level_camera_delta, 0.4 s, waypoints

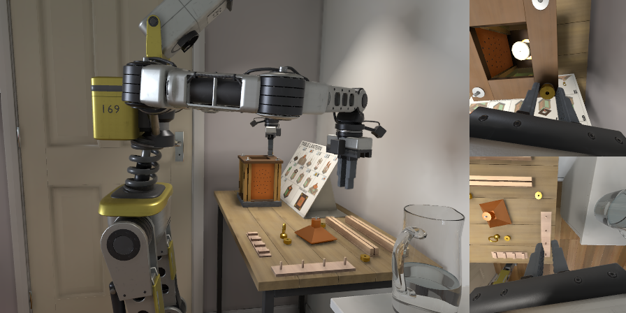R 288 184 832, 0 100 0, 42 0 -91, 16. L 171 199 1538, 0 100 0, 16 0 99, 31. Base. Camera 1199, 0 14 99, 100 -2 0

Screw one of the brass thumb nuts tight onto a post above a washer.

L500500500500498500481 B500500500
